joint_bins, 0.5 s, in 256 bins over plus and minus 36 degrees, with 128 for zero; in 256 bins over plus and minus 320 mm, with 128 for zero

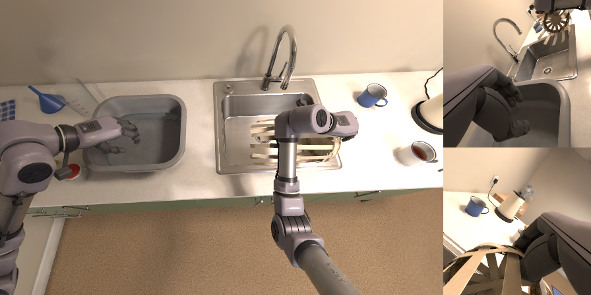R joints 26 -5 91 -62 -95 61, 529 -390 363, 7 -36 -93, 19 -91 37, 1, tips 14 38 123, 21 54 124, 5 53 124, -12 56 121, -29 52 109. L joints 9 54 133 76 -75 -9, 449 281 414, 11 -13 -98, -63 75 -17, 32, tips 15 -24 124, 23 -70 125, 5 -71 125, -13 -71 122, -33 -71 109. Torso joints 720. Base. Head 0 66. Camera 219 0 910, 41 0 -91, 0 -100 0

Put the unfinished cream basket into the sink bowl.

128 128 129 128 128 128 0 128 128 128 128 128 128 128 128 128 128 128 128 128 128 128 127 128 128 128 129 128 84 128 128 128 128 128 128 128 128 128 128 128 128 128 128 128 128 144 134 137 128 128
